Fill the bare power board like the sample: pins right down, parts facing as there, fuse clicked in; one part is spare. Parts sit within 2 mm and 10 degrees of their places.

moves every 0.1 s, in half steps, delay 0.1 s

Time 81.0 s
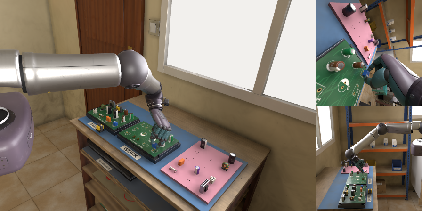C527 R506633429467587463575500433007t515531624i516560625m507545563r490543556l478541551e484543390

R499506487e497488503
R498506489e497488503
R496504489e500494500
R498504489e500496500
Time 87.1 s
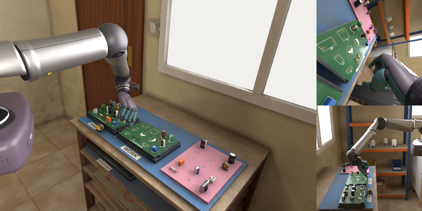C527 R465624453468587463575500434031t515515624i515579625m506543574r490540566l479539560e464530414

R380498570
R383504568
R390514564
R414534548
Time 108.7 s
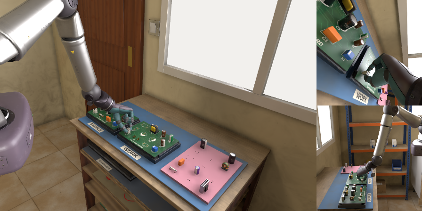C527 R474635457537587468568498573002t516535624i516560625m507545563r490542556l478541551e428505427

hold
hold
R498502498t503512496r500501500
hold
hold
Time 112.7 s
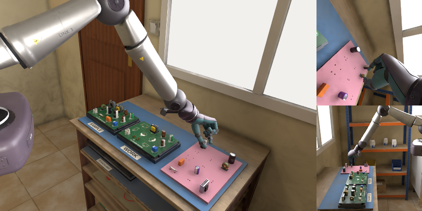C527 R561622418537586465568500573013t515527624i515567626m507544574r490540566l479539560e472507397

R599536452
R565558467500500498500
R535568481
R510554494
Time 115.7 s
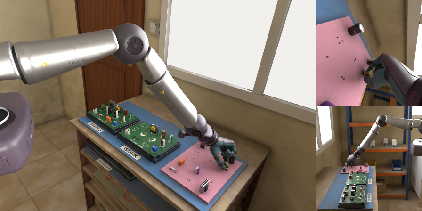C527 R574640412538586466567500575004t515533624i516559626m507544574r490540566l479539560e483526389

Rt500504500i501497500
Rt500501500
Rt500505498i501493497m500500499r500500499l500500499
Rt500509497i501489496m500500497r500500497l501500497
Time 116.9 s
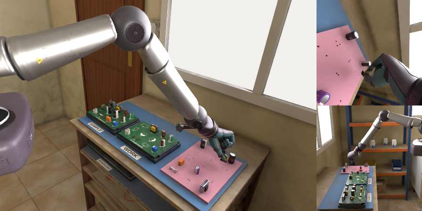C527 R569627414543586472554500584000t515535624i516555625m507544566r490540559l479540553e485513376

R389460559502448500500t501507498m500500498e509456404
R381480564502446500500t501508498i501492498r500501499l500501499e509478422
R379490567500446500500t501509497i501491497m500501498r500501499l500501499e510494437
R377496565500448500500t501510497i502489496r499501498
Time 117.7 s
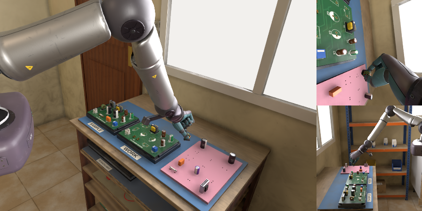C527 R532622435552586500499500600000t516536624i516555625m507545563r490542556l478542551e487507356

R378498563500448500500
R378500563500448500500t501509497i501491497r499501499
R379500563500448500500t501508497i501492497
R379500563500448500500t501504499i501495499
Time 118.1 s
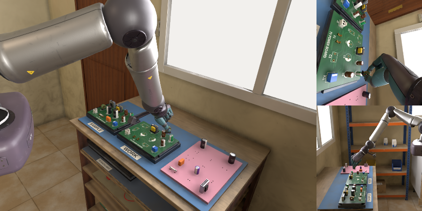C527 R513622446550586514471500596000t516536624i516555625m507545563r490543556l478542551e489510356

R381498564500448500500i501496499m500499502r500500502l501499501
R381498564502448500500m500499503r500499502l501499502
R382502562502448502500r500499503
R393516556502452502500
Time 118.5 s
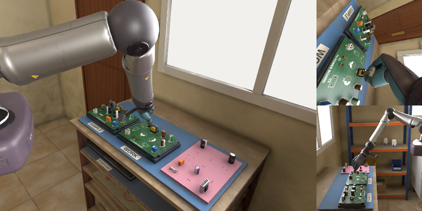C527 R494622457544586528445500584000t516535624i517556626m507544565r490542558l479541553e490515358

R410534546500456502500
R440548530500464500500
R466552515500472500500
R485538505
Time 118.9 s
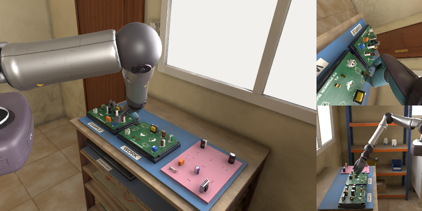C527 R482629464536586537428500570000t516535624i517556626m507544566r490542559l479541553e492526360

hold
hold
hold
hold
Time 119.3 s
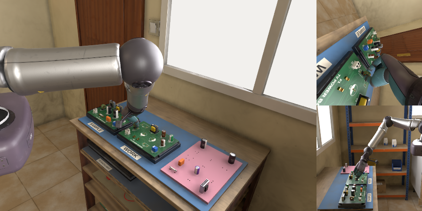C527 R481632464535586538426500567000t516535624i517556626m507544566r490542559l479541553e493530360

R500500500503498503500
R502502502505498505500
R501504504e503526486
R501504506
R501504506
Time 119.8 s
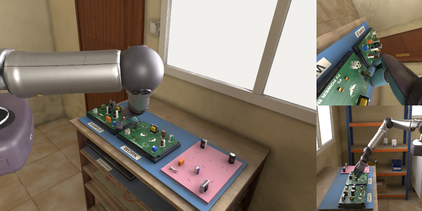C527 R482632465532586540426497567000t516535624i517556626m507544566r490542559l479541553e493534358

R501504506
R500506502
R498508498
R499508496
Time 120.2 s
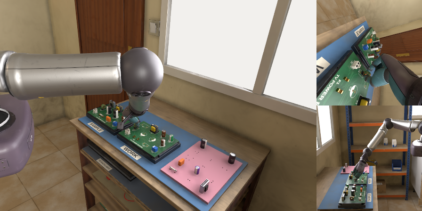C527 R482633466532586540426497567000t516535624i517556626m507544566r490542559l479541553e493535359

R499510496
hold
hold
hold
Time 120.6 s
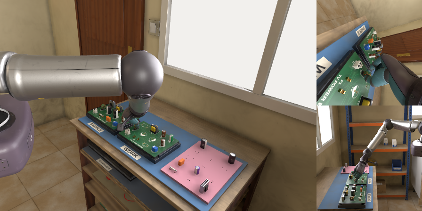C527 R482635466532586540426497567000t516535624i516556626m507544566r490542559l479541553e493536359

Rt501504499i500496499m500500501l500500501
Rt500501500i500499500l500500501
Rt500499500i500501500m500500499l500500499
Rt500497500i500503500m500500499l500500499
Rt500495500i500505500
R498500498t500491500i499511499m500500502r500499503l501499502
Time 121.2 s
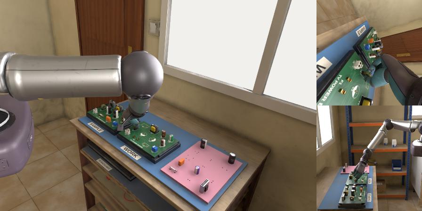C527 R482635466532586540426497567003t516533624i516558626m507544566r490542559l478541553e493536359

Rt500494500i499509499m500501504r500498503l501498503
Rt500498500i499505500m499500504r500498504l500499502
R498494498m499501504r500499503l500500502
R498478498m500500502l500500502
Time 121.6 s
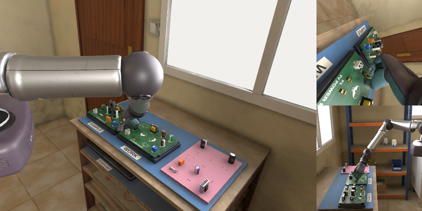C527 R482635466532586540426497567014t515526624i515567626m506544569r490540563l478540556e493536359

R498458498m500500502r500500502
R498432498m500500502l500500502
R503418495r500501502
R527430469m500500502l501500502
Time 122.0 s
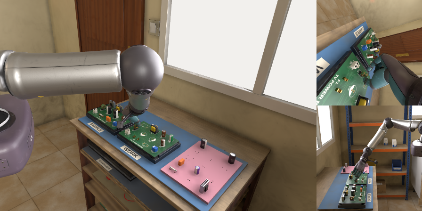C527 R482628466532586540426497567014t516527624i515567626m506544572r490540565l478539558e493529358

R556456441
R581480413m500499501
R591492403498500502500m500499501
R596496398
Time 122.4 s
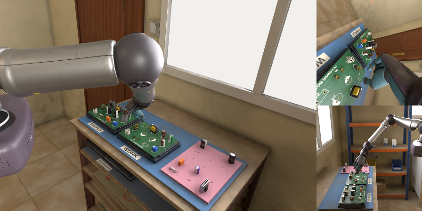C527 R490621457532586540426497567013t516527624i515567626m506544574r490541567l479539559e493528344

R594498398496500501500
R596498398
R594500400496500501500
R596500400496502499500
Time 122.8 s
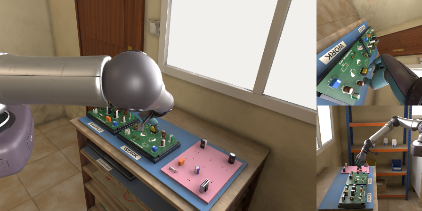C527 R506621441532587538426498567013t516527624i515567626m506543574r490541567l479539559e491532329

R596500400496502501500
R596500400496502501500
R593506404
R580530415496500499500
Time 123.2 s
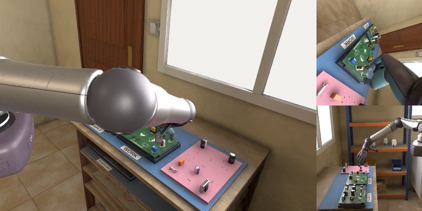C527 R521621425532588536426499567013t516527624i515567626m506543574r490541567l479539559e489536320

R562558432
R536578457
R517582477
R504560493
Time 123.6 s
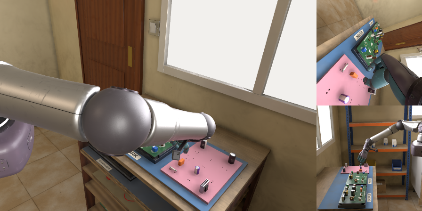C527 R531630415532588535426500567013t516527624i515567626m506543574r490541567l479539559e488544319

hold
hold
hold
hold
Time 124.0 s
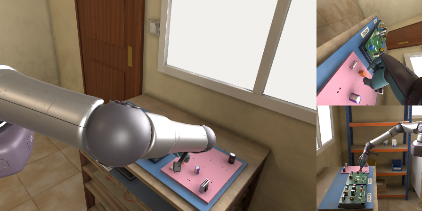C527 R531636414532588535426500567013t516527624i515567626m506543574r490541567l479539559e489547320

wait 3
R498498502
hold
hold
R500510502
R500522502500498500500
R500526500
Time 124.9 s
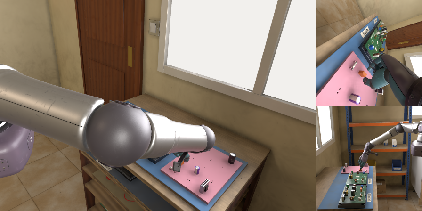C527 R531637414532588535426500567013t516527624i515567626m506543574r490541567l479539559e489548320

R500522500
hold
R498506500
hold
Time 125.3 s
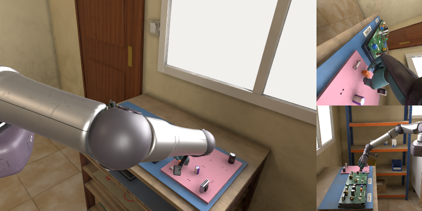C527 R532640415532588535426500567013t516527624i515567626m506543574r490541567l479539559e489550321

hold
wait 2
Rt499505500i500494500
hold
Rt500505500i501493500
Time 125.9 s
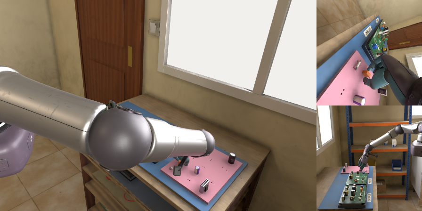C527 R532640415532588535426500567009t515529625i515564626m506543574r490541567l479539559e489550321

Rt500505500i501493500
Rt500505500i501493500
Rt500505500i501493500
Rt501503499i501495498r500500499
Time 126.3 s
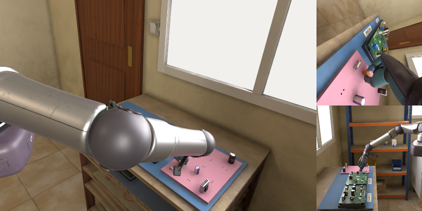C527 R532640415532588535426500567002t515534625i516558627m506543574r490541567l479539559e489550321

Rt501508497i501491496m500500498r500500497l500500498
Rt502512495i502487494m500500497
Rt501512496i502488496m500500497r500500497l501500497
R498490500500502500500m500500497r500500497
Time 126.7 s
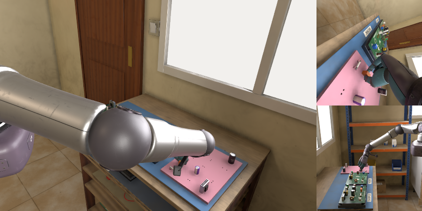C527 R532640415532588535426500567001t515534624i516556626m506543572r490540564l479540558e489550321

R498478500500504500500m500500497r500500497l501501498
R496462501500514500500m500500497r500500497l500500498
R491448504500528500500
R484442509500542500500m500500497r500500497l500500498
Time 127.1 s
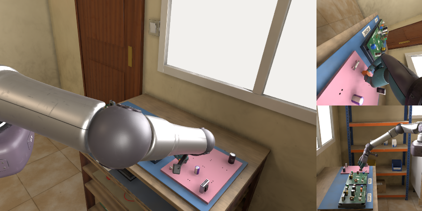C527 R532637415533588534428500570001t515534624i517556626m506544568r490540561l479540555e488546319

R474442515500548500500
R464450523500552500500
R455458529500552500500m500500497r500501498l500501498
R448468533502552500500
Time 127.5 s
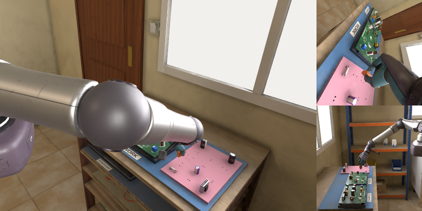C527 R528628417540588524449500586001t515534624i517556626m506544566r490540558l479540553e488531318

R445478535502552498500
R443486535500552498500m500501499r500501499l500501499
R443492535500552498500
R443494535500552500500
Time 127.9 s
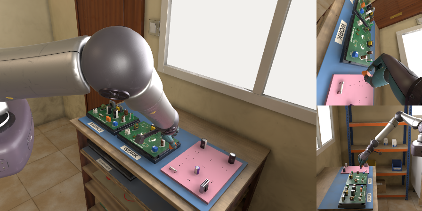C527 R520625422545588512475500597001t515534624i517556626m507544563r490542557l478542551e488514333

R445496535500554500500r499501499e484422646
R445496535500554498500e478438647
R445496535498554498500e473452641
R446498533498552498500e468466634
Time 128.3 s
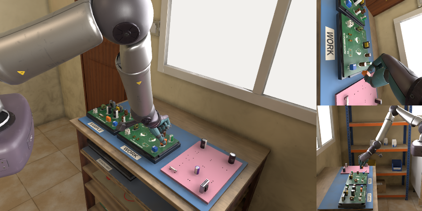C527 R511625428547588499504499600001t515534624i517556626m507545563r490542556l478542551e485503355

R446498533498552500500e466476626
R446500533498552500500e464486617
R445500535500554500500e464496609
R448506532500554500500e467510601
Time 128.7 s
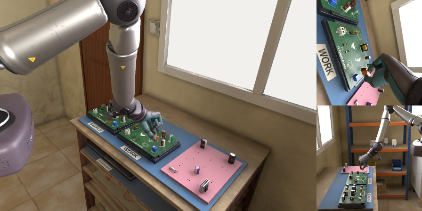C527 R503625433544588485533500595001t515534624i517556626m507545563r490542556l478542551e480500374

R450516530500554500500e473524594
R460528524498550500500e481540584
R472540516498546500500
R484540507498534500500
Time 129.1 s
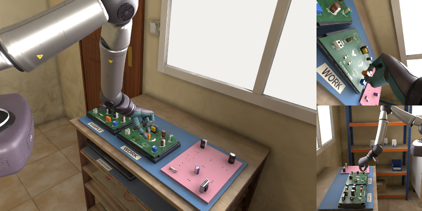C527 R495628437538588473558500581001t515534624i517556626m507545563r490542556l478542551e477505387

R491528502t502511497r500501500
hold
R498502498500504500500
hold
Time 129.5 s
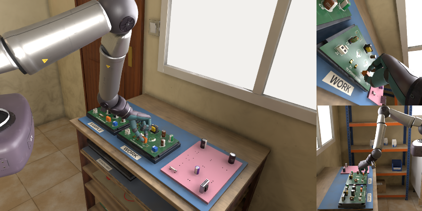C527 R494632438535588468567500574001t515534624i517556626m507545563r490543556l478542551e476509391

hold
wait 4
R501498496
hold
hold
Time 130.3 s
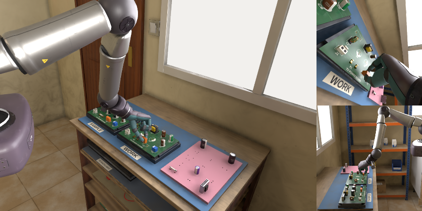C527 R494632438535588468568500573001t515534624i517556626m507545563r490543556l478542551e476509391

R503500495502500498500
R503502495503500497500
R504504493
R505504495
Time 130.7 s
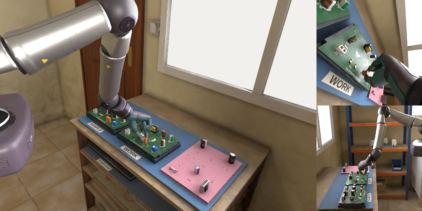C527 R494632437535588468568499573001t515534624i517556626m507545563r490543556l478542551e477509391

R505504495500500498500
R507504495
R507504495
R507504495t503511496
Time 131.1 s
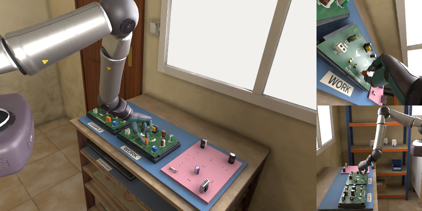C527 R495633437536588469568498573001t515534624i517556626m507545563r490543556l478542551e477510391

R503506497
R498508498
R497510497
R496510499
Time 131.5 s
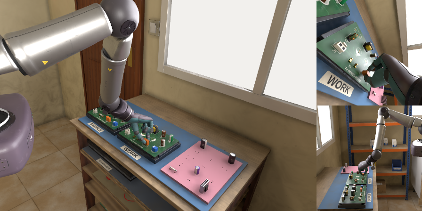C527 R496634437536588469568498573001t516534624i517556626m507545563r490543556l478542551e477511391

R498508500
hold
hold
hold
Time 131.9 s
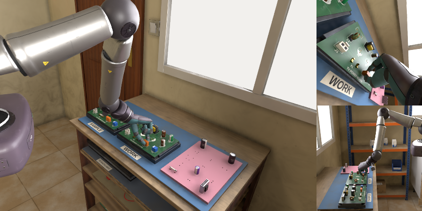C527 R496635437536588469568498573001t516534624i517556626m507545563r490543556l478542551e477512392

R498500498t501506499i500494498
R498498498t500501500i500501500
Rt500498500i500502500
Rt500496500i500504500
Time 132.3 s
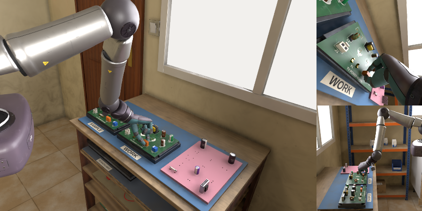C527 R496635437536588469568498573003t515532624i516557626m507545563r490543556l478542551e477512392

Rt500493500i499509500m500500502r500499502l500499501
Ri499508499m500499505r500500504l501497503
Rt500499500i499505499m500499504r500499505l500499504
Rt500502500m500499506r500499503l500499503
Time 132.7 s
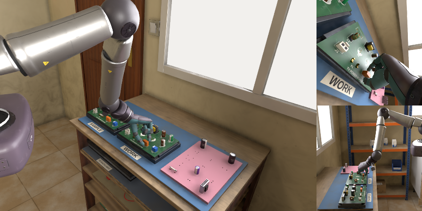C527 R496635437536588469568498573013t515526624i515565625m507544567r490542560l478540554e477512392

Rm500500505r500497504l500501504
Rm500500505r500498504l501499504
Rl501499504
R498494498i500499500m499500502r500500502
